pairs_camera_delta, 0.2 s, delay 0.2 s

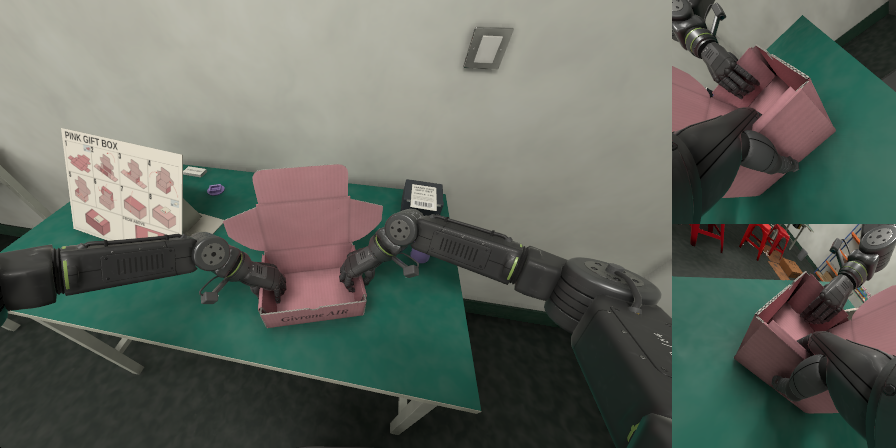R 57 149 645, 5 70 72, -99 13 -5, 8, tips 15 34 102, 22 55 105, 4 55 103, -13 55 100, -31 61 95. L -160 178 636, -5 69 72, -99 4 -11, 20, tips 11 -26 107, 19 -58 109, 0 -58 110, -12 -55 103, -24 -53 92. Base. Camera 602, 0 -70 -71

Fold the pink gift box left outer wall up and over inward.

R: position x=+1 y=-1 z=-1 rotation rx=+0.1 ry=+0.2 rz=+0.4 grip=-8 thumb thumb_x=+4 thumb_y=+22 thumb_z=-11 index index_x=-2 index_y=-11 index_z=-3 middle middle_x=+0 middle_y=-12 middle_z=-5 ring ring_x=+2 ring_y=-11 ring_z=-4 little little_x=+0 little_y=+1 little_z=+0 | L: position x=-3 y=+2 z=+1 rotation rx=-0.9 ry=-1.6 rz=+0.3 grip=+24 thumb thumb_x=-2 thumb_y=+14 thumb_z=-2 index index_x=+0 index_y=-14 index_z=+0 middle middle_x=+0 middle_y=-11 middle_z=+0 ring ring_x=+1 ring_y=-13 ring_z=+1 little little_x=+2 little_y=-11 little_z=+1 | base forward=+0 left=+0 turn_left=+0.0
